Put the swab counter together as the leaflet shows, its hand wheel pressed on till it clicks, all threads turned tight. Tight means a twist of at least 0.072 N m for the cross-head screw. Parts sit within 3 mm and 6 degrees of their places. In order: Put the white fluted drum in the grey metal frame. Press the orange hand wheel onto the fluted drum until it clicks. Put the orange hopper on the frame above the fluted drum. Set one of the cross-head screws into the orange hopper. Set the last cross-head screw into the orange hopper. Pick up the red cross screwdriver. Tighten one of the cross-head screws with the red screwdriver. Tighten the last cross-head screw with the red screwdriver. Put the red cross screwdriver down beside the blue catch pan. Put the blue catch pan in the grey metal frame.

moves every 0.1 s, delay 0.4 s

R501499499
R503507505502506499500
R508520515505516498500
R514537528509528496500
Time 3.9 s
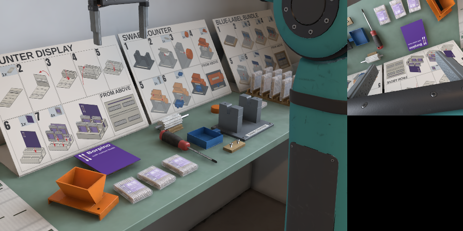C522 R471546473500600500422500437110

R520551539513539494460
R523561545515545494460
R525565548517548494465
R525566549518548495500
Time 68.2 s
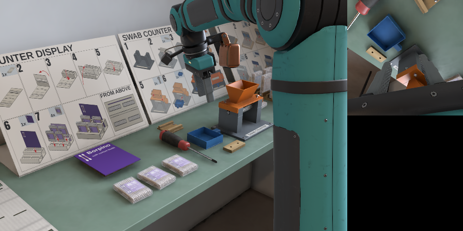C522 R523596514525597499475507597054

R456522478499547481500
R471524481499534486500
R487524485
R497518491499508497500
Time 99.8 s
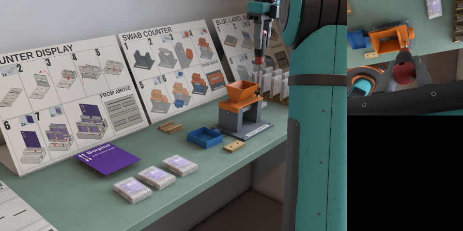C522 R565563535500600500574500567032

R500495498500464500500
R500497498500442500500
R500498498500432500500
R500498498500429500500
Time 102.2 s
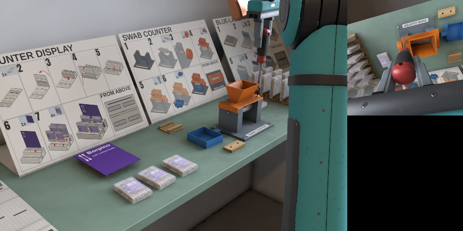C522 R565562535500600500437501422032

R500503498500464500500
R500503498500484500500
hold
R500500499500498500500
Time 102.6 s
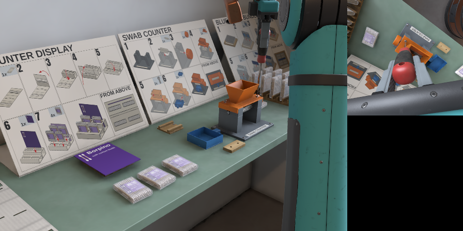C522 R565562535500600500513500401032

hold
hold
hold
R500499499500523500500
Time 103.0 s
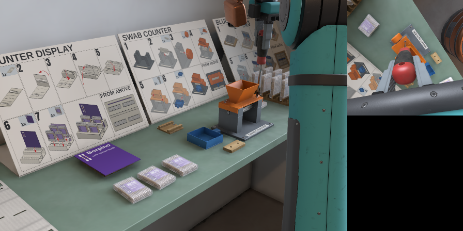C522 R566563535500600500534500406032

R500499499500545500500
R500500498500563500500
R500500498500569500500
R500500498501571500500
R500500498500572500500
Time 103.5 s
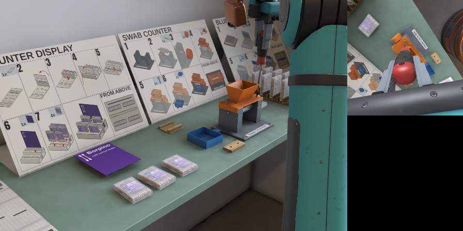C522 R566563535500600500531500405032

R500500498500573500500
R499500498500573500500
R499500498500572499500
R499500498500572499500
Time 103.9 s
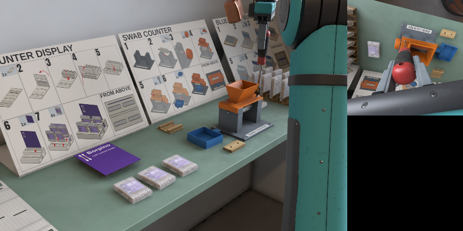C522 R566563535500600500459500409032

R499500498500572500500
R500500498500572500500
R500500498500572500500
R499500499500572500500
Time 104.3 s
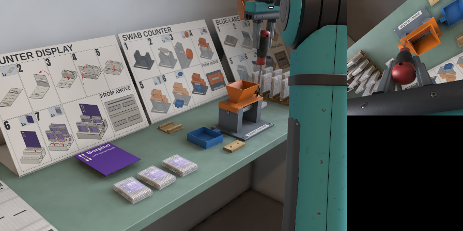C522 R566563535500600500405500467032

R499500499500573500500
R499500499500573500500
R499500499500572500500
R499500499500572500500
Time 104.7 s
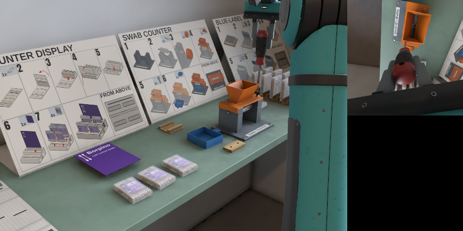C522 R566563535500600500407500537032

R499500499500572500500
R500500499500572500500
R500500499500572500500
R500500499500572500500
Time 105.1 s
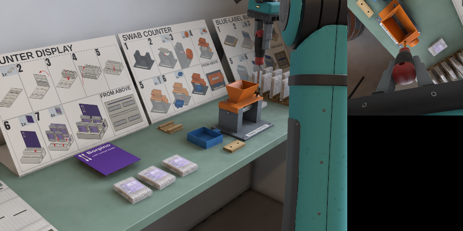C522 R565563535500600500473500596032

R500500499500573500500
R500499499500571500500
R500497499500554500500
R500495499
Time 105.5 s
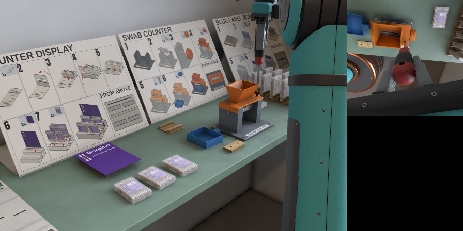C522 R565563535500600500551500586032

R500494498500495500500
R500494498500464500500
R500496498500442501500
R500498498500432500500
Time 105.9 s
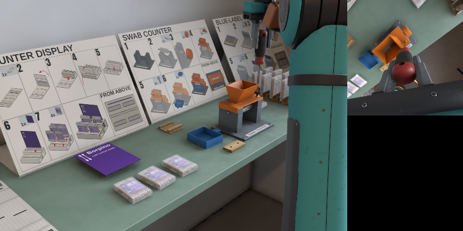C522 R565563535500600500597500526032

R500499498500429500500
R500498498501428500500
R500498498501428500500
R500498498501428500500
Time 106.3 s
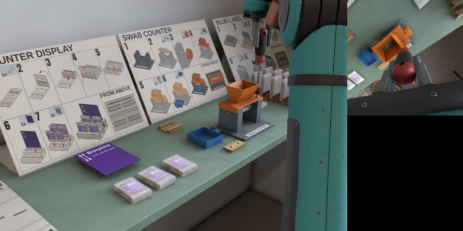C522 R565562535500600500592500539032

R500498498500428500500
R500498498500428500500
R500498499500428500500
R500498499501428500500
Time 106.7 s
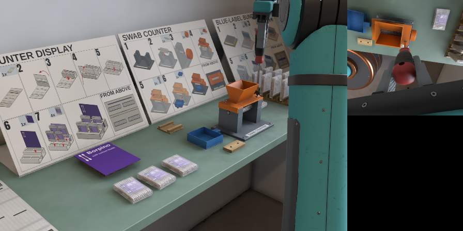C522 R565562535500600500527500596032

R500498498501428500500
R500498498501428500500
R500498498500428500500
R500498499500428500500
